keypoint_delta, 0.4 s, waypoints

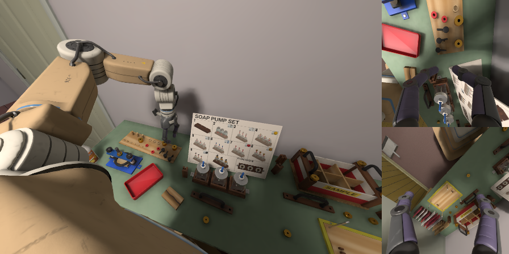R 407 267 -71, 0 100 0, -38 0 92, 126, tips 0 -74 146, 0 74 147. L -93 454 421, 0 100 -1, 48 1 88, 27, tips 0 22 146, 0 -22 146. Base. Head 38 42. Camera 622, 0 67 74, 100 0 0

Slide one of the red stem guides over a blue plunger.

R500500500t500500500i500500500 L418525544488500502513500501t500499500i500500500 B500500500
